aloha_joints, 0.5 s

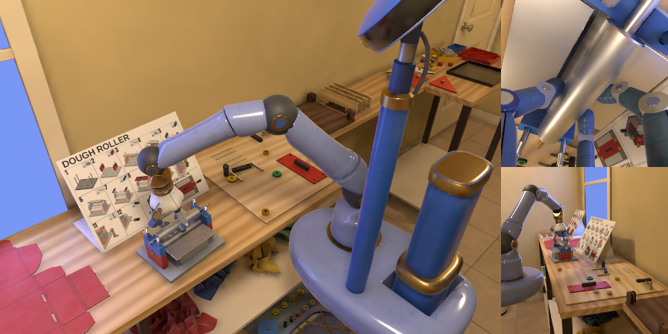R joints -52 39 4 76 -12 71 53, 401 401 101, 7 -17 -98, 99 12 5, 30, tips 0 -31 147, 16 11 144, -16 11 144. Torso joints 517. Base. Camera -396 796 909, 62 -53 -58, -66 -75 -1
[-0.905, 0.685, 0.061, 1.334, -0.212, 1.232, 0.924, 0.21, 0.000, -0.031, 0.147, 0.016, 0.011, 0.144, -0.016, 0.011, 0.144, 0.517, 0.000, 0.000, 0.000]

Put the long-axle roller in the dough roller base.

[-0.903, 0.694, 0.060, 1.342, -0.212, 1.213, 0.924, 0.11, 0.000, -0.020, 0.143, 0.014, 0.006, 0.142, -0.014, 0.006, 0.142, 0.517, 0.000, 0.000, 0.000]
